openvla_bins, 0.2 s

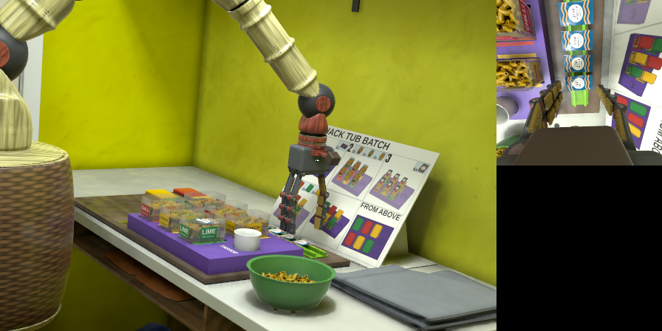R 126 131 1879, -9 98 19, 82 -3 57, 77. Base. Camera 1314, 9 -98 -18

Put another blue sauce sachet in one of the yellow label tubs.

125 142 133 129 121 129 148 128 128 128
